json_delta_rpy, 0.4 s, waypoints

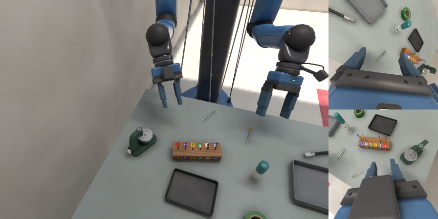R 546 11 119, 55 45 -71, 64 -77 1, 40. L 463 319 114, 61 3 -79, 54 -74 39, 94. Camera 946 198 610, -56 -31 -76, -42 91 -6

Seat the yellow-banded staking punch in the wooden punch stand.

{"right": {"position": {"x": -15.3, "y": -66.1, "z": -1.2}, "rotation": {"roll": -3.5, "pitch": 0.4, "yaw": -2.9}}, "left": {"position": {"x": 2.3, "y": -11.0, "z": -5.2}, "rotation": {"roll": -17.7, "pitch": 3.4, "yaw": 22.4}, "grip": 0.53}}
